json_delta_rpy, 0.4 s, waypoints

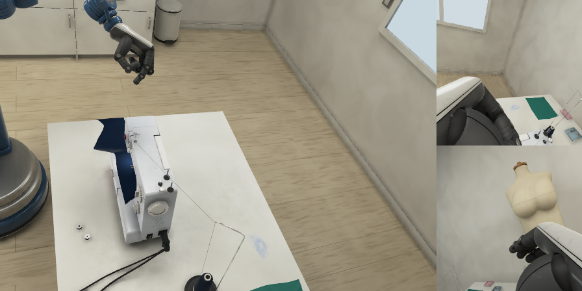R 778 48 569, 13 89 -43, 93 5 37, 136, tips 21 -15 175, 30 148 177, 6 149 178, -18 150 173, -40 147 146. L 558 680 551, 76 -14 -64, -11 -99 8, 0, tips 35 -62 118, 25 -64 173, 9 -62 106, -14 -57 94, -31 -55 85. Camera 1547 444 1340, -60 38 -71, 32 92 22

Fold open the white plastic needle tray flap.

{"right": {"position": {"x": 0.2, "y": 0.2, "z": -0.2}, "rotation": {"roll": 0.1, "pitch": -0.1, "yaw": 0.0}}, "left": {"position": {"x": 27.5, "y": 71.8, "z": -73.1}, "rotation": {"roll": 2.4, "pitch": 3.8, "yaw": -4.1}, "thumb": {"thumb_x": -3.3, "thumb_y": 1.2, "thumb_z": -2.4}, "index": {"index_x": -5.3, "index_y": -7.8, "index_z": 1.5}, "middle": {"middle_x": -0.3, "middle_y": -0.7, "middle_z": 0.6}, "ring": {"ring_x": 0.0, "ring_y": 0.0, "ring_z": -0.1}, "little": {"little_x": -0.2, "little_y": 0.0, "little_z": -0.2}}}
